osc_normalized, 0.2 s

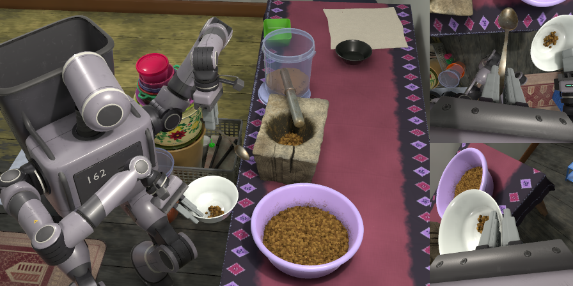R 436 100 168, 63 40 -66, 15 -90 -40, 11. L 285 272 308, 10 -2 -100, 52 -85 7, 13. Camera 1407 -470 1492, -61 40 -68, 59 80 -5

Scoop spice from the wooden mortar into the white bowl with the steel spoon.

[0.000, 0.000, 0.000, 0.000, 0.000, 0.000, 0.99, 0.029, 0.137, -0.013, 0.037, 0.044, 0.323, 1.00]
